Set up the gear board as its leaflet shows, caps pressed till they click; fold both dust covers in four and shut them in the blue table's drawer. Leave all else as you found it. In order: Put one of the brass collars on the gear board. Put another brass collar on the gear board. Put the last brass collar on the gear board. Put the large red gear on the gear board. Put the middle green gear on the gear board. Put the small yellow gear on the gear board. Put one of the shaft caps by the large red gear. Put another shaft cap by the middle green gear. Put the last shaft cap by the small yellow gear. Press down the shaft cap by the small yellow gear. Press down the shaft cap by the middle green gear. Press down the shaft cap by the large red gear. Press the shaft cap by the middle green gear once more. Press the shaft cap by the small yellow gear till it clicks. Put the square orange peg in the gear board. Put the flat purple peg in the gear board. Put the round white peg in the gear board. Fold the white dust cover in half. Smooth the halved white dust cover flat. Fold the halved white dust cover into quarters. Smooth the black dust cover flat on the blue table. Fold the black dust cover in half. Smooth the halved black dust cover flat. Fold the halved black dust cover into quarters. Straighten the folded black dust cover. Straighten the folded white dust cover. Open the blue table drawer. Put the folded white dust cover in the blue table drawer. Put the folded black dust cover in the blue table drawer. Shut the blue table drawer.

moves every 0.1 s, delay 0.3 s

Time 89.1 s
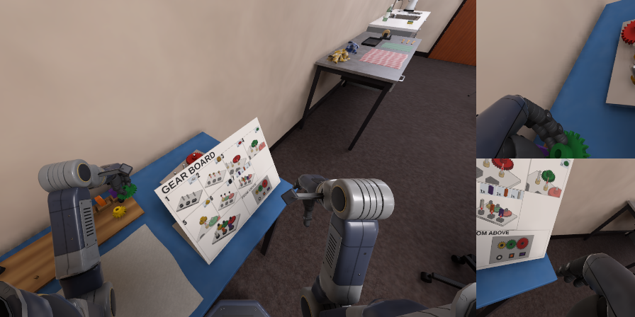C546 R545617317500600500500500600096t515488623i521606624m504606625r487607622l472604602e549634258 L405631344499600499523499403017t515472625i524441625m507439626r490457556l478458551e419627260 E500546

L534500532501501500500t502479493i498509497m499511495
L535501531t502478493m499512495e501488525
L535501531501501500500e503486526
L534501531i498510497
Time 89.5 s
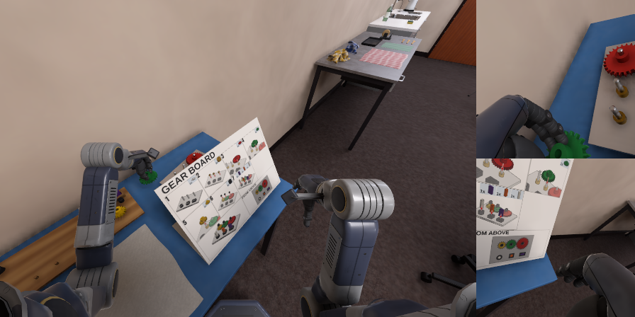C546 R545617317500600500500500600096t515488623i521606624m504606625r487607622l472604602e549634258 L419631359499600500520500402017t515472624i524441625m507439626r490457556l478458551e419623271 E500546

L533504530
L530507527
L519510516
L508511506
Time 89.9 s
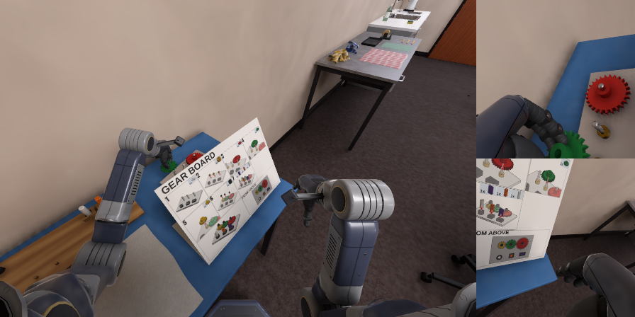C546 R545617317500600500500500600096t515488623i521606624m504606625r487607622l472604602e549634258 L434632374500600500519500402016t515471624i524441626m507439626r490457556l478458551e421617283 E500546

L501507500t501481494i499508497m499510495
Lt501485496i499507498m499509496
hold
hold
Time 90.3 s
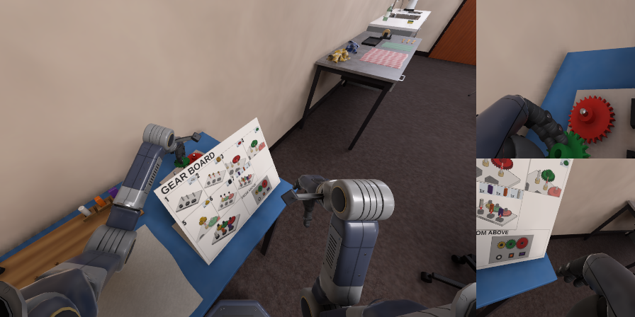C546 R545617317500600500500500600096t515488623i521606624m504606625r487607622l472604602e549634258 L441637380500600500519500402016t515471624i524441626m506439626r490457556l478458551e424616285 E500546

L501500499500501500500
hold
L501502498499501499500
L501504498
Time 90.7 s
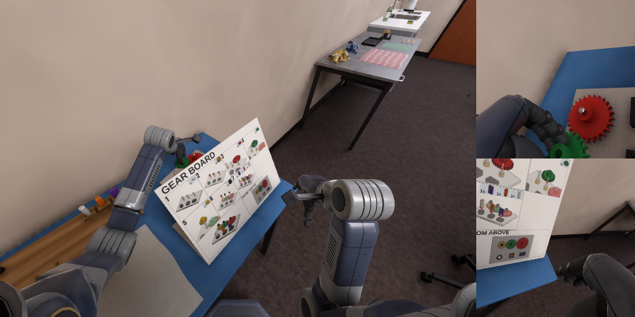C546 R545617317500600500500500600096t515488623i521606624m504606625r487607622l472604602e549634258 L441637380500600500519501402017t515472625i524441626m506439626r490457556l478458551e424617285 E500546

L501505499
L501505499
L501505499
L500505499
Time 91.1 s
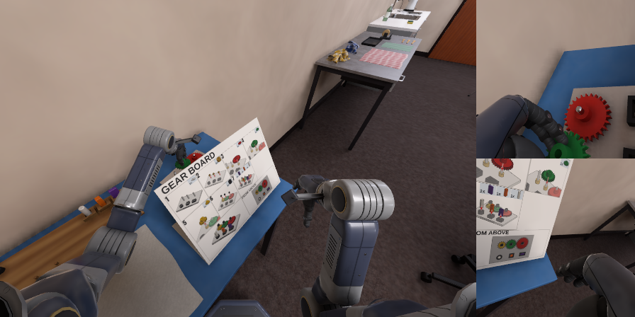C546 R545617317500600500500500600096t515488623i521606624m504606625r487607622l472604602e549634258 L441639380500600500517499402017t515472625i524441626m506439626r490457556l478458551e424617285 E500546

L500505499
L500505499
L501505498
L501504498
